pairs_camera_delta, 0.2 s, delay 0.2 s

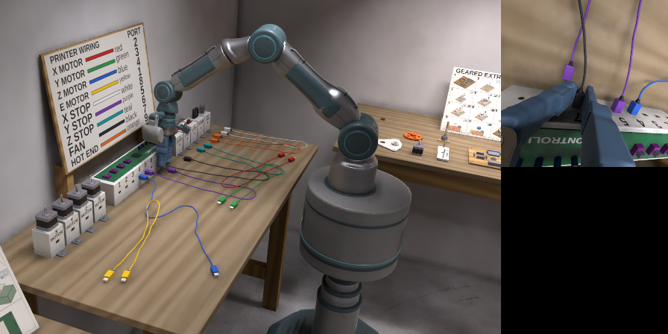R -305 -12 1864, -13 96 25, -31 20 -93, 15. Base. Camera 1701, 7 -90 -43

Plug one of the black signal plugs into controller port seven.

position x=-2 y=+1 z=+1 rotation rx=+0.3 ry=-0.4 rz=+0.8 grip=+15 | base forward=+0 left=+0 turn_left=+0.0
